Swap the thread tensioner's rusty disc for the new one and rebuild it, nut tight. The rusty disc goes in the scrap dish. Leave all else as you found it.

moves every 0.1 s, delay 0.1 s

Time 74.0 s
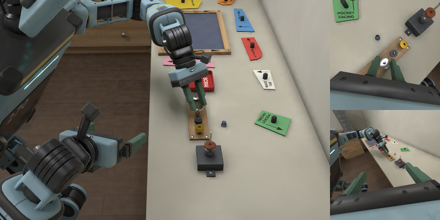C536 R473652441538535586592494461110e401689386 L525706539530587461421500439031e476662631

L501511501
L500515500
L499511500
L500505500
hold
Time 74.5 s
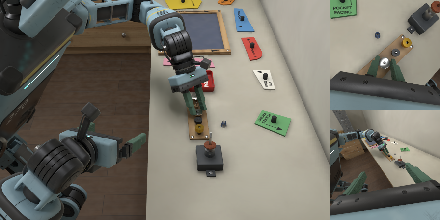C536 R473652441538535586592494461110e401689386 L525711539530587460421500439031e476664631

hold
L500501500500500500516
L500499500
L500493500
L500486500
L501480499
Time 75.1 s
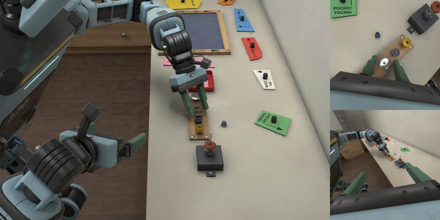C536 R473652441538535586592494461110e401689386 L525710539530587460421500439047e476663631

L501476494
L503474480
L504475465500501500500
L505480454500502500500e529496461
L505485449500503500500e529496455
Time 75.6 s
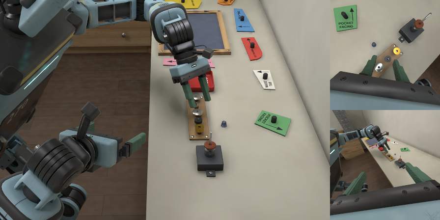C536 R473651441538535586592494461110e401689386 L526698531530587460421500439047e482661624

L506488447500503500500e527496451
L506488446500502500500
L505489446500502499500
L505491448500502499500
L504504458500502500500
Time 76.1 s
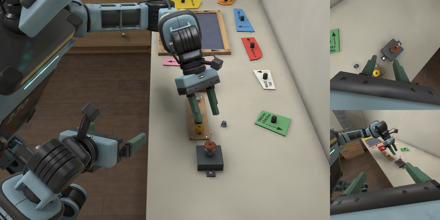C536 R473652441538535586592494461110e401689386 L529691503528587459418500443047e495659598

L503516470
L502523484
L501519494
L500511500
L500504501
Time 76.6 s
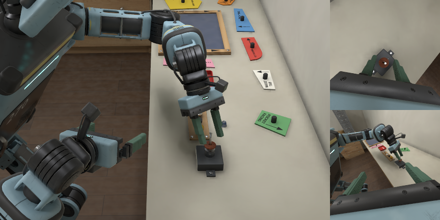C536 R473652441538535586592494461110e401689386 L530697489527587459417500445047e497662585

hold
hold
hold
L500506500
L500511500
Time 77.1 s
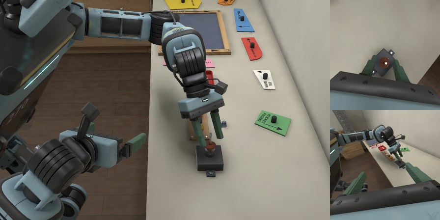C536 R473652441538535586592494461110e401689386 L530699489528587459417500445047e497663586

L500509500
L500503500
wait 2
L500500500500501500460
L500500500500501500460
L500500500500500500460
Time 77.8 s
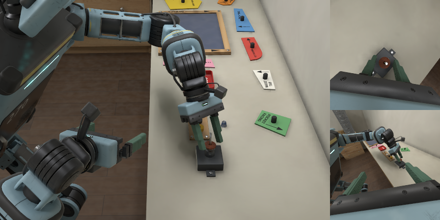C536 R473652441538535586592494461110e401689386 L530702489527587458416500445040e497665586

hold
hold
hold
L500495500
L500490500
L500484500
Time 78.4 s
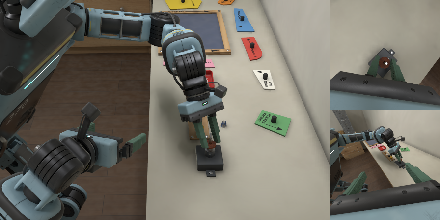C536 R473652441538535586592494461110e401689386 L530700489527587458417500445031e497664586

L500480500
L500475500
L501474502
L500477510500498500500
L501482521500495500500e498488518
